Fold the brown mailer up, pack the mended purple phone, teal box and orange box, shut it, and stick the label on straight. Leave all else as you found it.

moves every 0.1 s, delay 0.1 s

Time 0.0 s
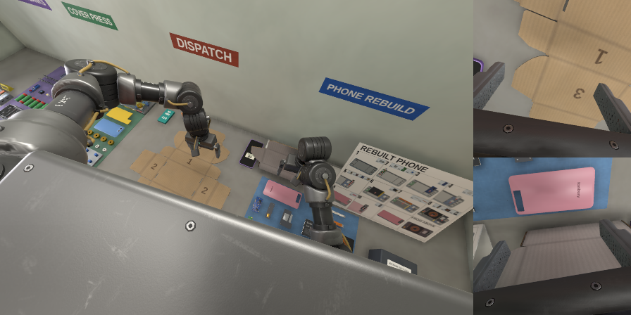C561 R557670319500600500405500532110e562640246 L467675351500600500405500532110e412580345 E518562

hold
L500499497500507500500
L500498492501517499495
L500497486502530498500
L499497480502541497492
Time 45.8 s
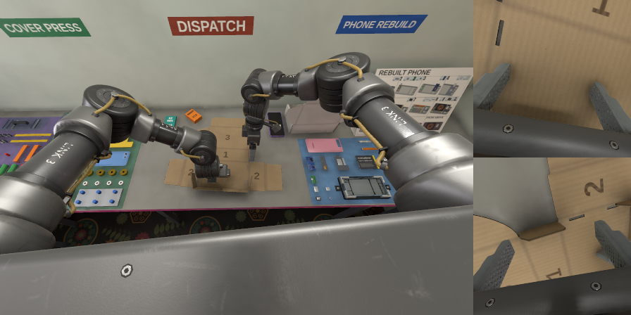C560 R517668355499598479493479402099e560570338 L479683335501595532600500497098e429578324 E494560

hold
R500517501
R499530501
R500528498
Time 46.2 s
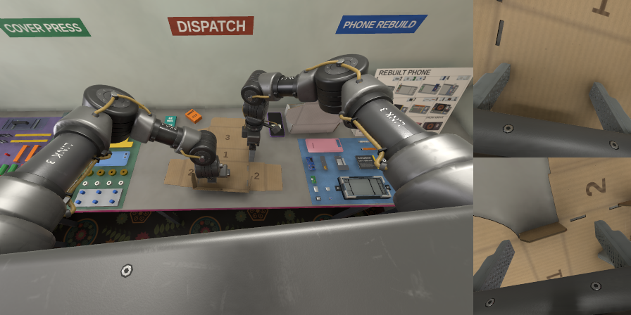C560 R517671355498598479493479402099e560570338 L478683335501595533600500497098e429578324 E494560

R500513497500499500500
R500503496
R499500496
R500497496
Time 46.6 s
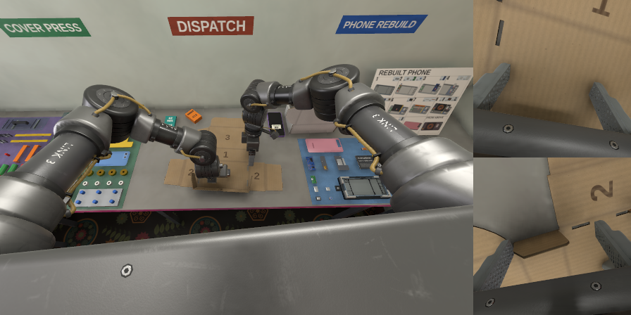C560 R517676353499598479494479402100e558575337 L478683335501595532600500497098e429578324 E494560

R500493495
R500492493
R499491491
R499492489
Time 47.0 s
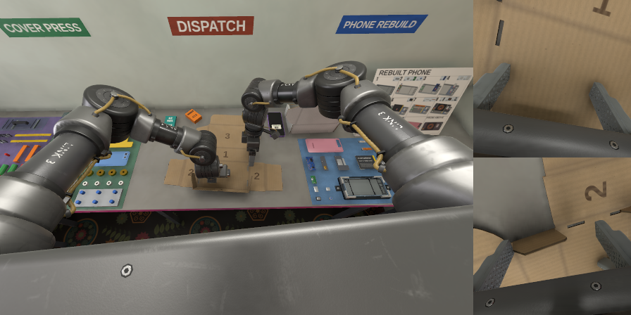C560 R517673352499598480494480402100e561574337 L479683334501595532600500496098e429578324 E494560

R499493490 L499511500
R500497492 L499511501
hold
hold
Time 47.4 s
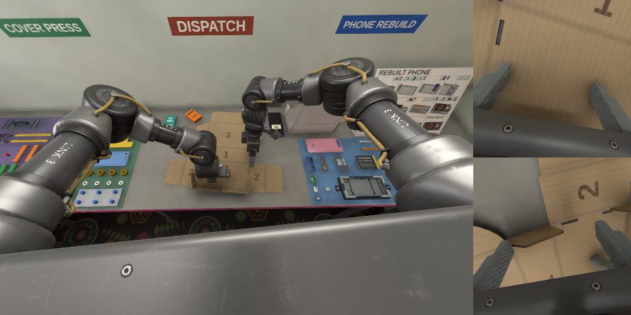C560 R517671350499598481494481402101e563572338 L479683334501595532600500496098e429578324 E494560

hold
R499501492
R499499488
R499497485
R500501504500500500500 L500501502500500500500
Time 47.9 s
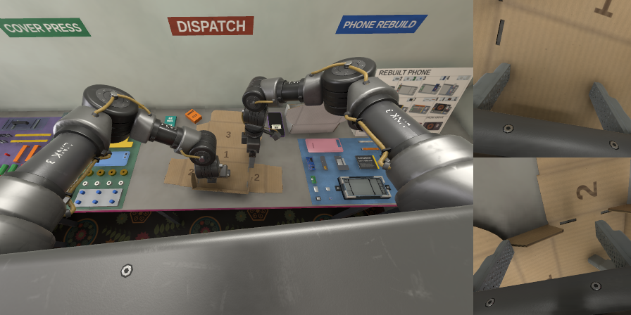C560 R516670348499598481494481402100e564572338 L479683334501595532600500496098e429578324 E494560

hold
hold
hold
hold
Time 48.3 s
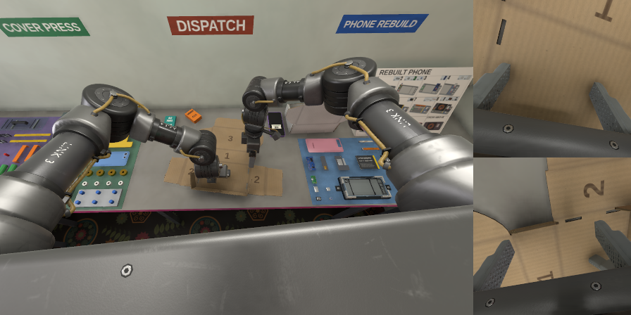C560 R516670348499598481494481402099e564572337 L479682333502595531600500495098e429578323 E494560

R504511504499504500500 L500503500
R506521508498507500500 L500505500
R506520505498507500500 L500507500
R502509500 L500509500
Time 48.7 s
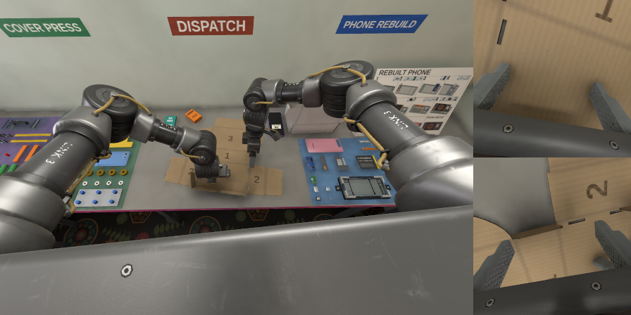C560 R518674350498598480490480403099e564574337 L479683334501595532600500496098e429578324 E494560

hold
R499501499 L500509500
hold
hold
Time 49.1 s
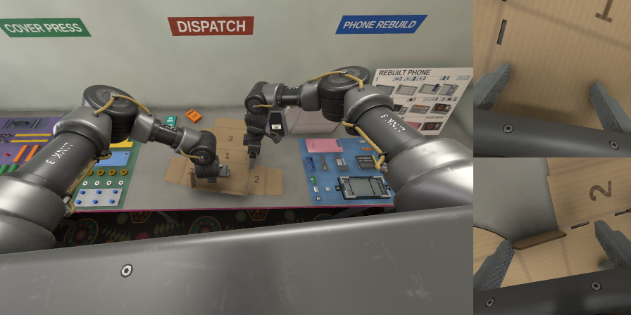C560 R518676350497598480487479403099e564576337 L479683334502595532600500495098e429579324 E494560

R500501501
R500501498
R501500497
R500499496
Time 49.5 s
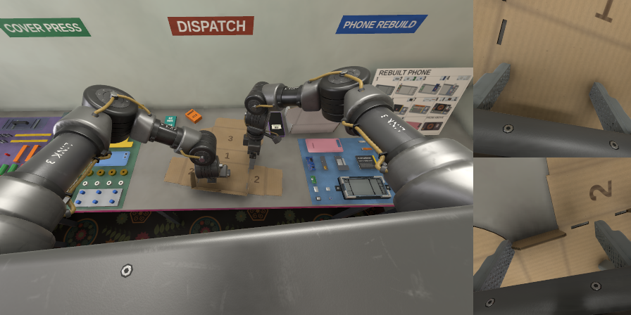C560 R518676349497598480487480403100e564576337 L479683334502595532600500496098e429578324 E494560

R500498494
R499497493
R499497493
R500501503500500500500 L500501502500500500500
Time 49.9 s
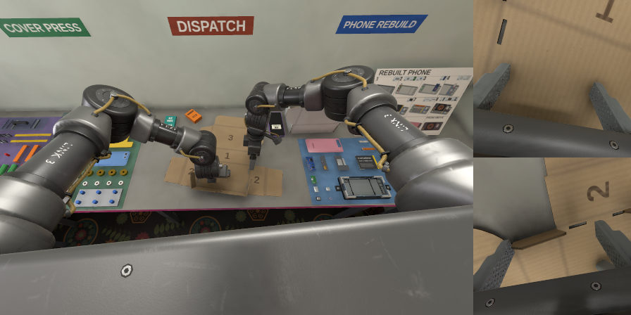C560 R518675348497598481487481403100e566576337 L479683334502595532600500495098e429578324 E494560

hold
hold
hold
hold
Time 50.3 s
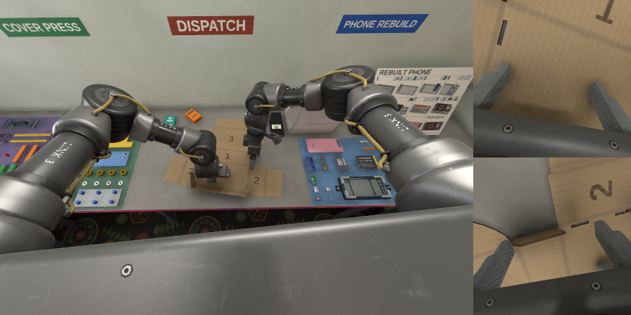C560 R518675348497598481487481403099e566576336 L479682334502595532600500495098e429578323 E494560

hold
R500487501 L500503500
R501473503500498501488 L500504500
R502466507502485505500 L500506500
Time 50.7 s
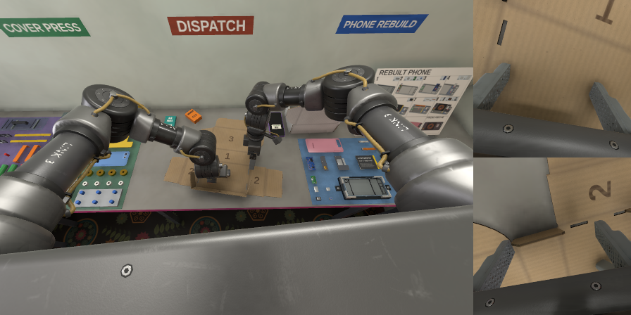C560 R518674348497598481487480403099e566575336 L479683334502595532600500495098e429578323 E494560

R504472509505469510472 L500507500
R506485511507457515500 L500509500
R506496511507451517483e523486501 L500510500
R505504511507449517500e519491499
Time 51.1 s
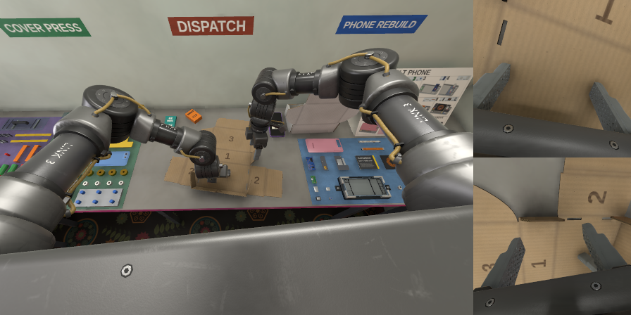C560 R519663351492599485521487403071e573567339 L479683334502595532600500495098e429579324 E494560

R505507511507449517483e515493499
R504508510507449518500e514497498
R504512509505449519488e507501498
R501520507499453520500e487511501
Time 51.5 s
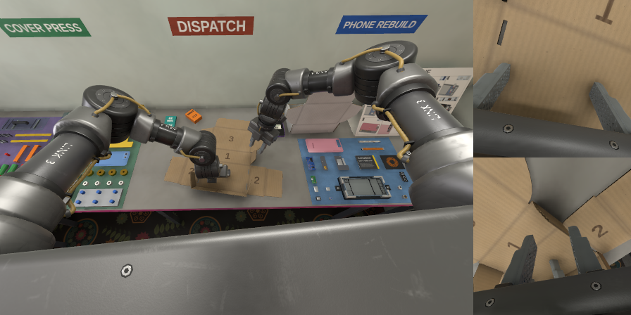C560 R521665355480597484578506437040e579564338 L479683335502595533600500495098e429579324 E494560

R498531504492459518500
R492535499489473513500
R490533495491487506470
R492522494495497502500
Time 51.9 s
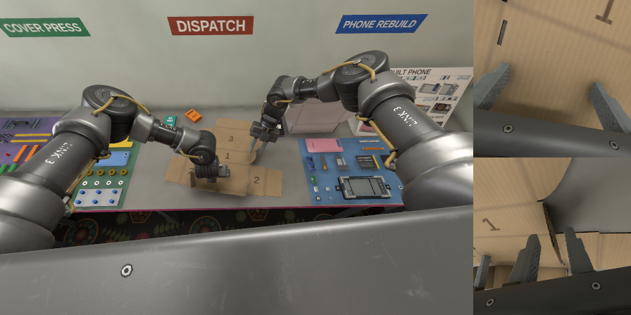C560 R521674356471589465595525484030e569571338 L479682334502595533600500495098e429578324 E494560

hold
hold
hold
hold
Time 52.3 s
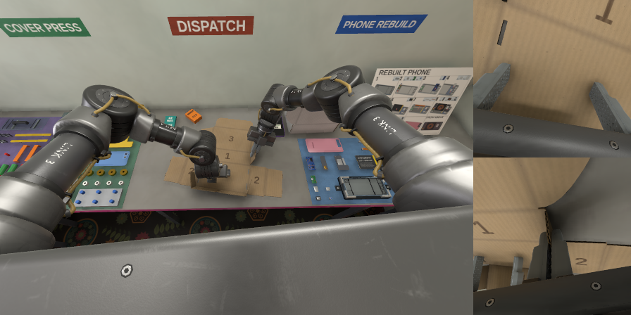C560 R519679355470587460595527485002e563577337 L479683335502595533600500495098e429579324 E494560

R501501500504500498500
R501499499510500498500
R501498498516500497500
R501497497519499497500
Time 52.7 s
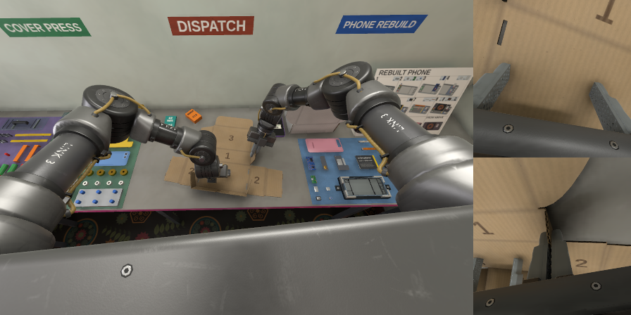C560 R519678354471590468596526487002e567575337 L479683335502594533600500495098e429579324 E494560

R500496496520499496500
R500496495521499496500
R500496495521500496500
R500496494522500497500
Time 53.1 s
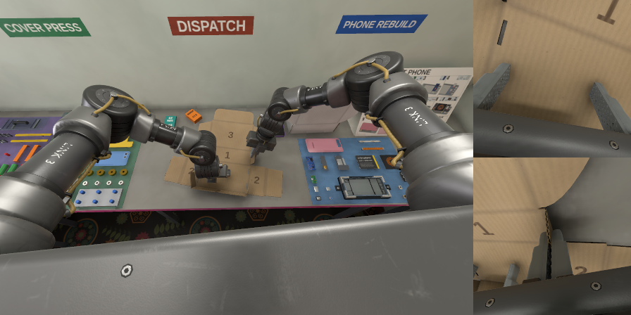C560 R518676353475597493597524494002e578569338 L479683335502594533600500495098e429579324 E494560

R500497494522499497500
R500497493521499497500
R499498493521500496500e500509498
R499498493521500496500e497515497
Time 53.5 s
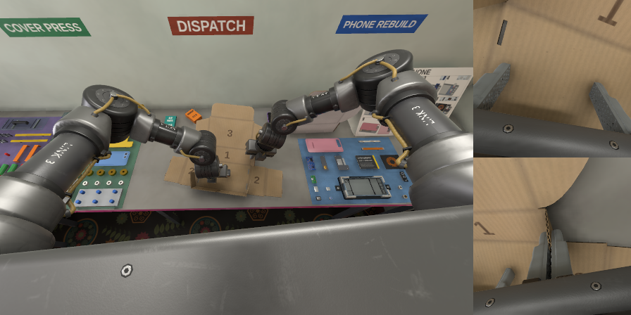C560 R518674350479595522598521501002e582568337 L479683335502595533600500495098e429578324 E494560

R499499493521500496500
R499500493520499496500
R499501493519499497500e490522495
R499501494518499497500e495528492
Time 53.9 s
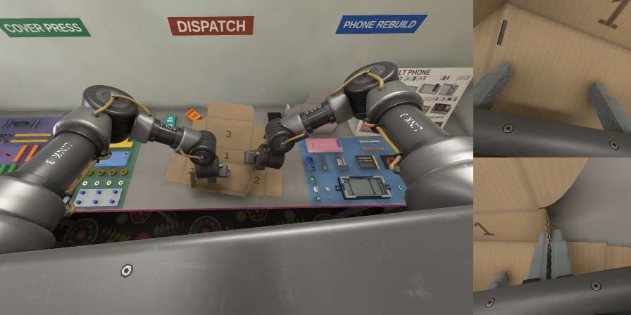C560 R518673347484586548599515506002e579574336 L479683335502595533600500495098e429579324 E494560

R500501496511500498500e499522493
Re500511496
hold
hold
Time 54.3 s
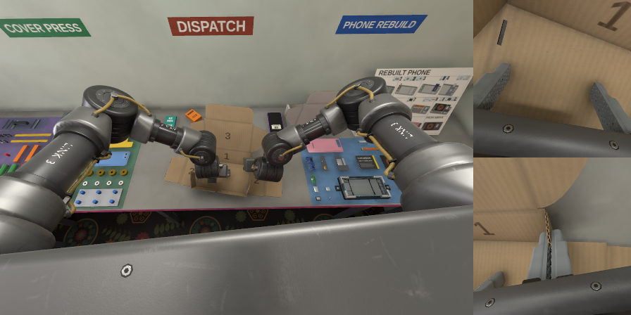C560 R517673346485579559599513508002e578582334 L479683334502595533600500495098e429579324 E494560

L500490500
L499470500
L497449501496498499500
L493443500492494498500e485453509
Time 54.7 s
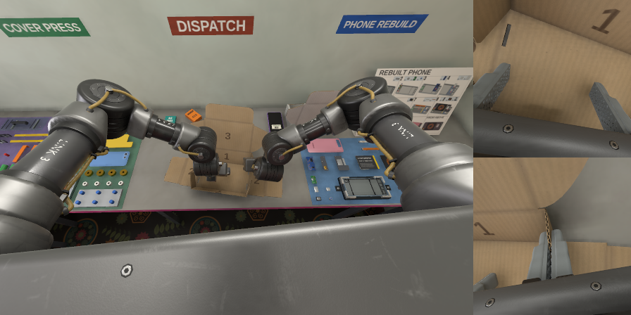C560 R518673345485580558599513508002e578581333 L479676334502595532600500495098e428576324 E494560

R501502500501500499500 L486451504488481496500e480460505
L480464508486466495500e478472501
L477479511485455495500e477487498
L477488512486452496500e480495497
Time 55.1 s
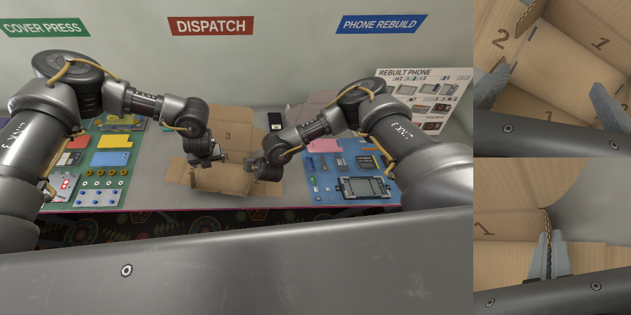C560 R517673345485580559599513508002e578582334 L473659336500598517597496525098e421561326 E494560

L479496511486451498500e486503497
L480499510487451500500e492505498
L482504509487452502500e500501500
L484506509487453504500e506500501
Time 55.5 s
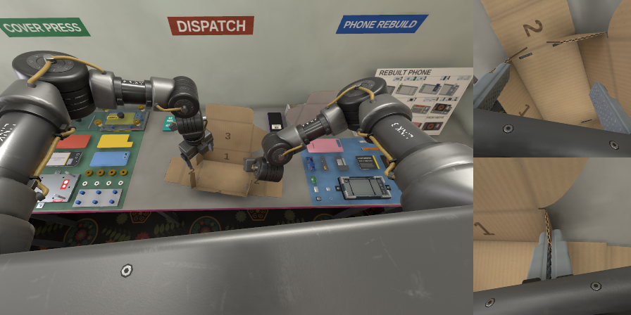C560 R518673345485580559599513508002e578582333 L465657340497600498562503579098e415561325 E494560

L487506508488460504500e512497504
L491506506491469504500e510498502
L495503504495483502500e505499501
L498502501498493501500
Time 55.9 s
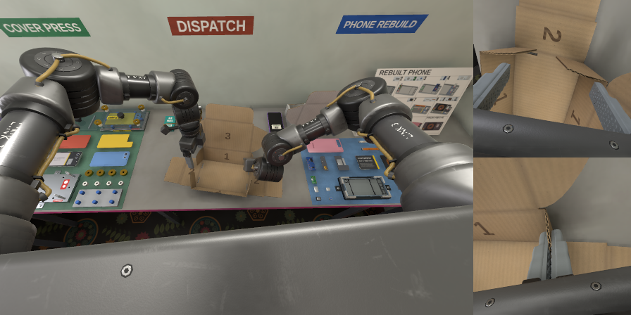C560 R517673345485580559599513508002e578582333 L460659342497598482517518597098e418560326 E494560

hold
hold
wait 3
L501500499
hold
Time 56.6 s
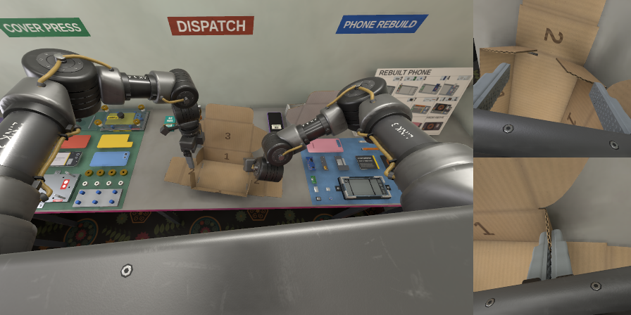C560 R518673345485580559599513508002e578582333 L460659343497598481514519597098e418560326 E494560

hold
L500500500
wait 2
L499507502500501500500
L499514504
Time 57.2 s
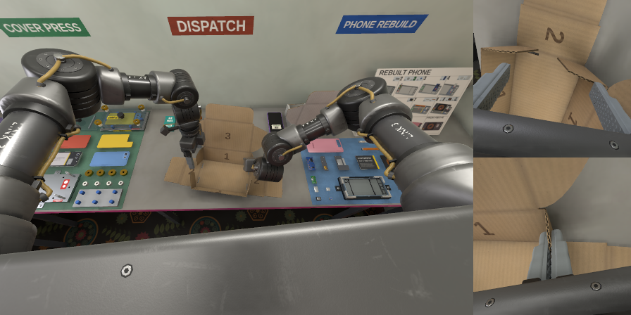C560 R518673345485580559599513508002e578582333 L460659342497598481514519597098e418560326 E494560

L499516503
R500502500500500500520 L499511501
R500501500 L499506499
L500503498
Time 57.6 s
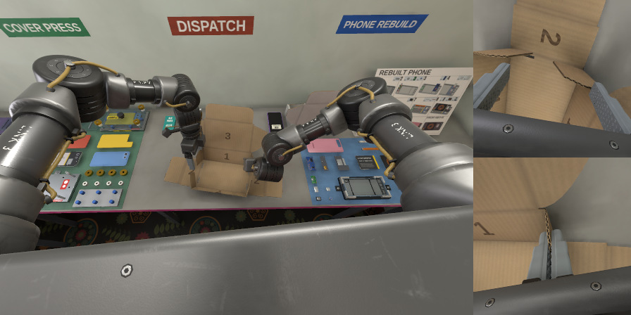C560 R517673345485580559599513508002e578582333 L460664343497598481515519597098e420564326 E494560

R500499501 L500501498
R500497499 L500500498
R502491494 L499501494501500500500
R504484488 L498501490502500500500
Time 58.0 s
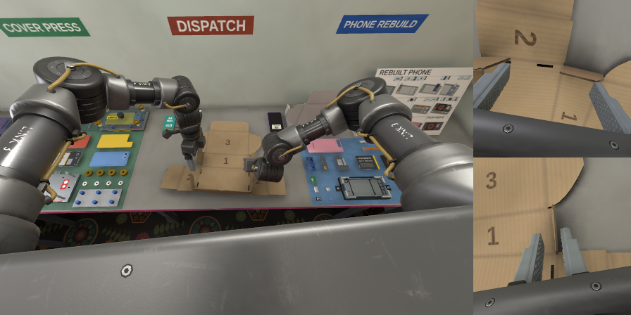C560 R518673345485580559599513508022e578582333 L460665342497598481515519597098e419564325 E494560

R509478480498502499500e490499502 L498501489502500500500
R513475476496504497500e473494507 L498501490502500499500
R517473475493506496496e453469514 L498502490502500499510
R534481476484512493500e469444518 L497504488502500500500
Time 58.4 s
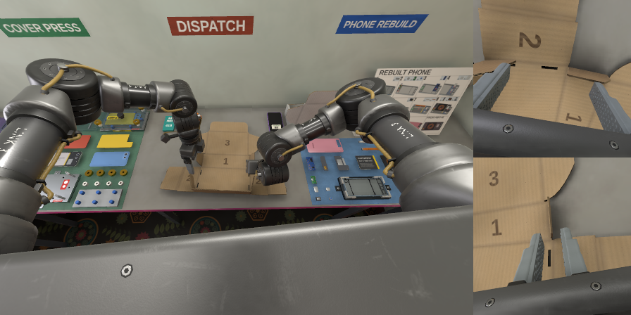C560 R520666338487581557599512506022e575581334 L459665339497599484515516597098e415565325 E494560

R553490476474517490489e505435515 L497505487503500500506
R562504477464515492500e561455501 L498506491506500499500
R557514479460508498489 L501505497508500499487
R547529485467503504500 L504504502506500499500
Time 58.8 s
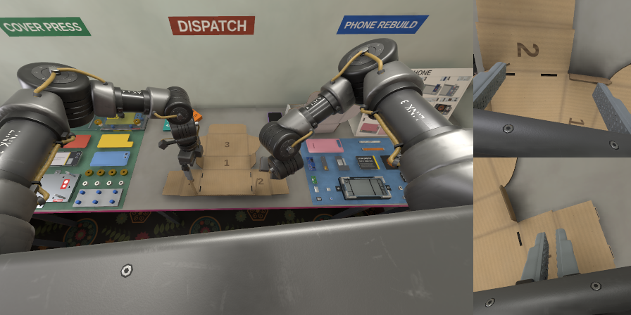C560 R538661329504595532599501487011e577562338 L459667334498599489515511598104e412566324 E494560

R539543490479501504500 L503503504503500500489
R526548494490500502500 L501504505
R513542497 L500504505501500500489
R503527500 L501505504502500499500
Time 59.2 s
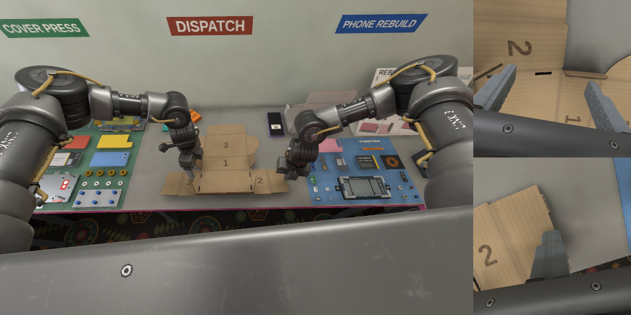C560 R552676324500600500599500484000e600569330 L458668336499600494515506599084e410567323 E494560

R501513500 L502504503503500499490
L503504502504500499500
L503503501504500500500
L502503500
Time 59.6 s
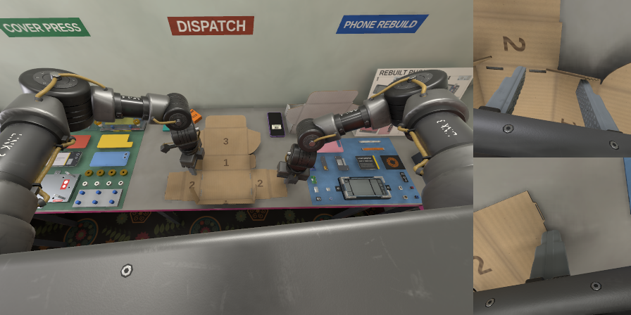C560 R553683324500600500599500484000e601574329 L460670337500600498515502599063e411568323 E494560

hold
hold
hold
hold
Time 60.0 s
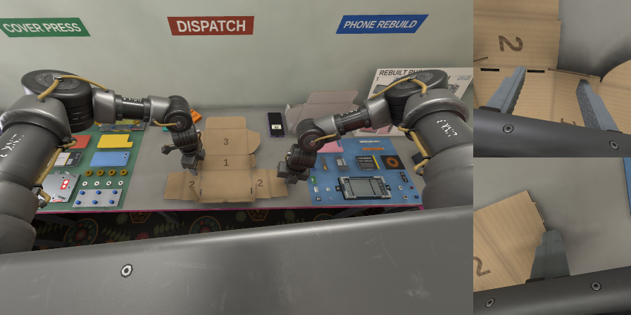C560 R553682324500600500599500484000e601574329 L460671337500600500515500599063e411569323 E494560

hold
R500499499
R500498498 L500499500
R500498498
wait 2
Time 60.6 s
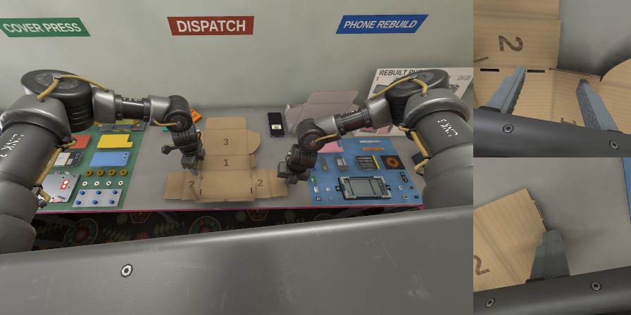C560 R553682323500600500599500484000e601574329 L460670337500600500515500599063e411568323 E494560

R500486500e501488503 L499493500
R499470500500500500510e501477505 L499485500500500499511
R496451500501499500506e502464507 L495477499500498497500
R489444499502498500518e495460509 L489476498500495494530
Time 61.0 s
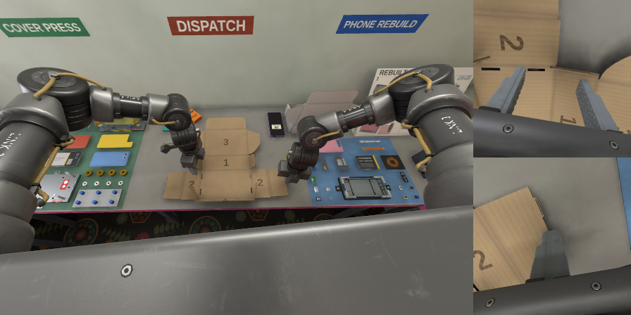C560 R553677323500600500599500484003e602570330 L460668337500600500515500599067e410567323 E494560

R470453498504495500500e473468515 L480483499500491489500
R450470496507493499535e444482521 L474493499499489486522
R435485495509491499500e421494521 L474501499499489486500
R430492495510490499540 L479503500499492488500
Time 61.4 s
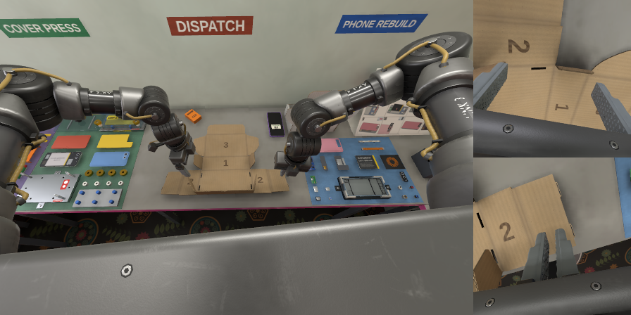C560 R543660323500600505599501490017e592558335 L454661337512599500505499600110e394564318 E494560

R431497495510491499533 L488502500500495493500
R434501495510493500540
R438507495510496500529
R444514496509499501522
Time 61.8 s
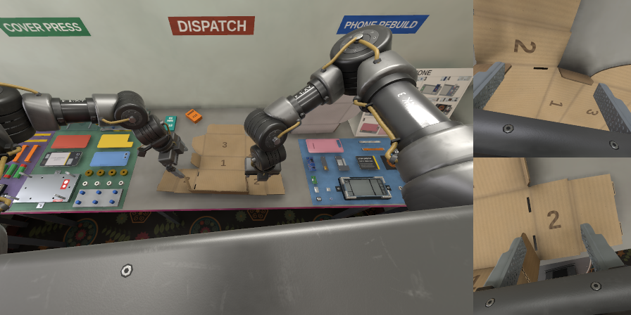C560 R518658321500598518600500501075e561559339 L449662337523597501497500600110e385566312 E494560

R456532497508500500500e446529485
R470549499507500500500e466540485
R485553499e481542485
R496544500503500501500
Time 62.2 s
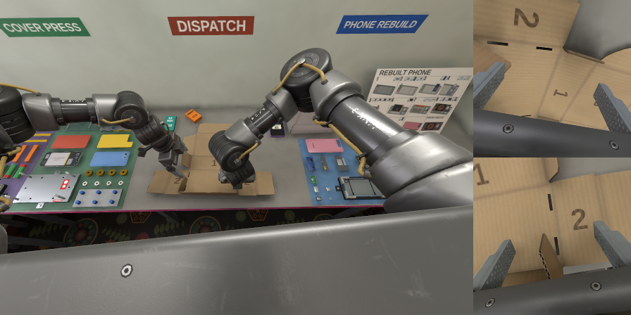C560 R500669320500596529600499502097e539569334 L449662337522597501497499600110e385566312 E494560

R501529500
R502519500e508520496
R500511500e510517497
R500508501e510514498
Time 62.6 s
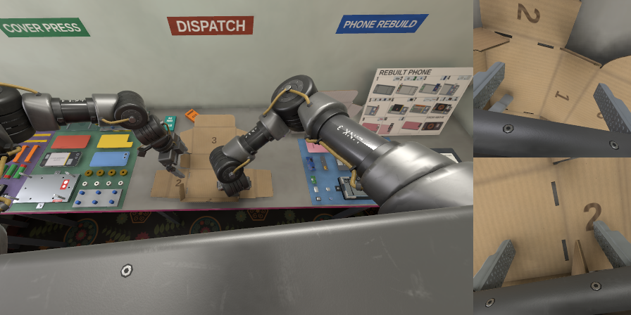C560 R498682320499595531600500502097e537580331 L449662337522597501497499600110e384566312 E494560

R500504506e507506500
R500504512
R500504521
R500505526
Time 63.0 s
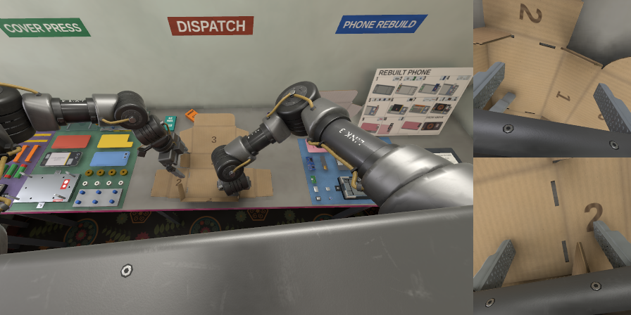C560 R498683322499595531600500502097e540582331 L449662337522597501497499600110e384566313 E494560

R500505528
R501505526
R501506520
R502508511
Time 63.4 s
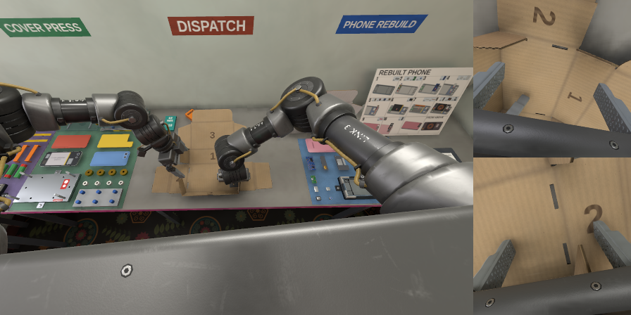C560 R498683331499595531600500502097e543580333 L449662337522597501497499600110e384566313 E494560

R502509505
R502510502
hold
hold
